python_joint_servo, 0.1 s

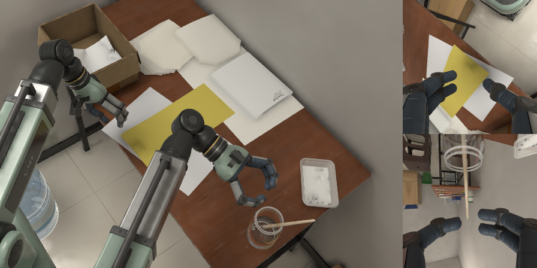R joints -33 91 163 -70 -103 3, 619 -69 214, 32 -88 -34, 94 34 0, 22, tips 0 -20 130, 12 19 131, -12 19 131. L joints 40 97 29 29 -98 -94, 460 362 126, 29 -39 -87, -46 75 -48, 40, tips 0 29 145, 12 -28 147, -12 -28 147. Torso joints 503. Camera 168 -281 1155, 38 39 -84, 79 -61 8
right.servo_j([-0.572, 1.596, 0.163, -1.216, -1.790, 0.050])
right.gripper.move(0.022)
right.move_thumb(0.000, -0.020, 0.130)
right.move_index(0.012, 0.019, 0.131)
right.move_middle(-0.012, 0.019, 0.131)
left.servo_j([0.701, 1.698, 0.029, 0.510, -1.717, -1.644])
left.gripper.move(0.040)
left.move_thumb(0.000, 0.029, 0.145)
left.move_index(0.012, -0.028, 0.147)
left.move_middle(-0.012, -0.028, 0.147)
torso.move(0.503)

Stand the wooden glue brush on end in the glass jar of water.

right.servo_j([-0.595, 1.623, 0.167, -1.223, -1.822, 0.032])
right.gripper.move(0.023)
right.move_thumb(0.000, -0.021, 0.130)
right.move_index(0.012, 0.020, 0.131)
right.move_middle(-0.012, 0.019, 0.130)
left.servo_j([0.702, 1.699, 0.029, 0.510, -1.716, -1.644])
left.move_index(0.012, -0.029, 0.147)
